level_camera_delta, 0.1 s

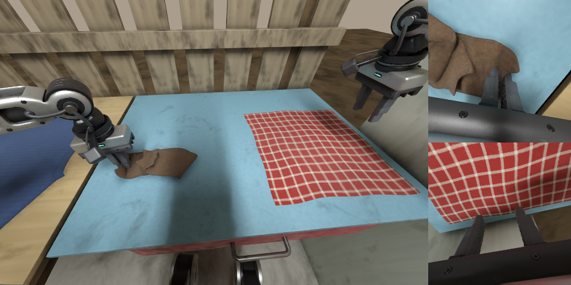R 416 229 341, 24 97 1, -7 0 100, 46. L -257 348 250, 3 100 1, -97 3 -25, 6. Base. Head 3 46. Camera 505, 0 72 70, 100 0 0

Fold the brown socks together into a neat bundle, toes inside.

R500500501 L508485501499500500499 B500500500
